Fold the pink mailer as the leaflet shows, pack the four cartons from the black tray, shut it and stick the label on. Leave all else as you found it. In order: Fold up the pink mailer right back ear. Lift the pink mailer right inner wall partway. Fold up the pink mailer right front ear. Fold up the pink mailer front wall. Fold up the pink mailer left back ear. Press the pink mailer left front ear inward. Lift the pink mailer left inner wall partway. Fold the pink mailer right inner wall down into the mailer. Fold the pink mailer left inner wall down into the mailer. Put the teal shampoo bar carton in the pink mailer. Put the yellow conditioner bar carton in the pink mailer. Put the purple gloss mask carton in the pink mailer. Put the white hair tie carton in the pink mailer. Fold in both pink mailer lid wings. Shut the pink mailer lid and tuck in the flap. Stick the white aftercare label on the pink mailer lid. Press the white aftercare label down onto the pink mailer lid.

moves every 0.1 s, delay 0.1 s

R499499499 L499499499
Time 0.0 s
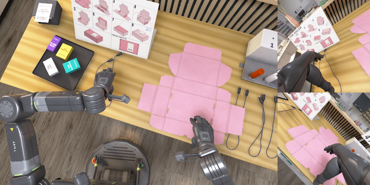C576 R557705254500600500509500600096t515488623i521606624m504606625r487607622l472604602e592706181 L470701306500600500491500400096t515512623i521394624m504394625r487393622l472396602e389667277

R499496499 L499496499
R499491498e499496501 L499490498e503503501
R499483498501500500500e499489500 L499482498501500500500e504501499
R498476498e499481499 L499476497e505496498
R498471498e500474499 L499472498e506492496
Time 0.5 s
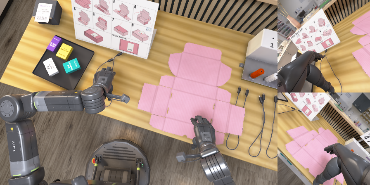C576 R557701254499600500509500600096t515488623i521606624m504606625r487607622l472604602e592704182 L470696305500600500491500400096t515512623i521394624m504394625r487393622l472396602e390668277

R499469499e500470498 L499470498e506488495
R499471499e500470496 L499472500e505486495
R499475499e500473495 L498475500e504485495
R499478500e500476496 L499478500e503486495
R499478500e500477497 L499478500e504486496
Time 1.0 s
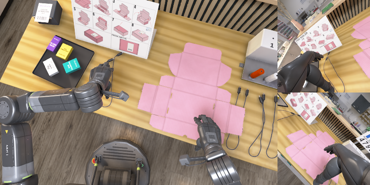C576 R557688253499600500509500600096t515488623i521606624m504606625r487607622l472604602e592689180 L469683305500600500491500400096t515512623i521394624m504394625r487393622l472396602e392662275

R499480500e499479497 L499481499e503487496
R499478500e500477497 L499479500e504487496
R499480500e499479497 L499480500e503487496
R499478500e500477497 L499479500e504486496
R498479500e499478498 L499480500e504487497
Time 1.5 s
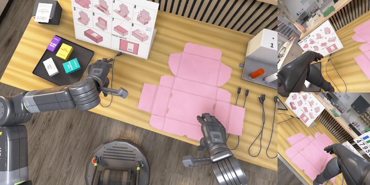C576 R557679254499600500509500600096t515488623i521606624m504606625r487607622l472604602e592678179 L470674305500600500491500400096t515512623i521394624m504394625r487393622l472396602e394655273

R498478500e500477498 L499479500e505488497
R499479500e499479499 L499480500e505490497
R499480500e499481499 L498481500e506491498
R499483500e499485500 L498484500e506495497
R499489500e498491501 L499490500e506500498
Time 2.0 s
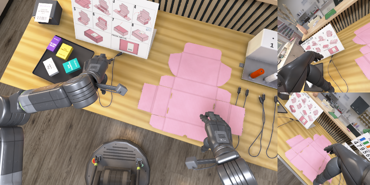C576 R557668254499600501509499600096t515488623i521606624m504606625r487607622l472604602e592667178 L470664305500600501491501400096t515512623i521394624m504394625r487393622l472396602e395649271

R499495500499500500500e498498501 L499496500499500500500e506504500
hold
hold
hold
hold
hold
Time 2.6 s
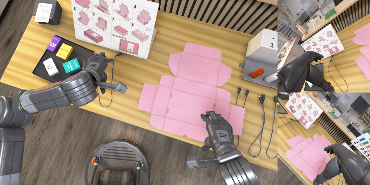C576 R557667254499600500509500600096t515488623i521606624m504606625r487607622l472604602e591665178 L470663306500600499491499400096t515512623i521394624m504394625r487393622l472396602e397650271

B498495497
B495485490
B490473482
B486462475
B483454470
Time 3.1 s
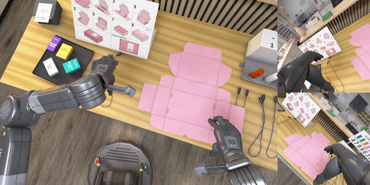C576 R566666248500600499512501599096t515488623i521606624m504606625r487607622l472604602e597665172 L480663302500600499488499401096t515512623i521394624m504394625r487393622l472396602e405650270

R503500497 B481448466
B480447465
B481447465
B482450466
B484456470
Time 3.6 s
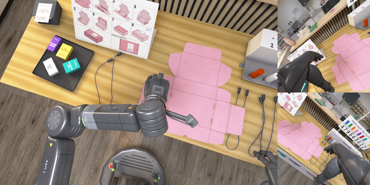C576 R600667219499600500525500597096t515488623i521606624m504606625r487607622l472604602e620665142 L522662284499600500475500403096t515512623i521394624m504394625r487393622l472396602e441650262

B486464476
B490474483
R496498501500500499500 B495486491
L496500502500500499500
hold
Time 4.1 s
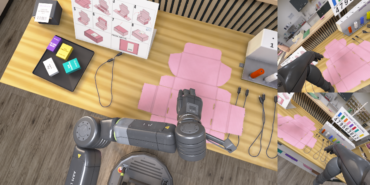C576 R616667202499600500531500595096t515488623i521606624m504606625r487607622l472604602e632663121 L543662272499600500469500405096t515512623i521394624m504394625r487393622l472396602e463650255

hold
hold
R503500498
hold
hold
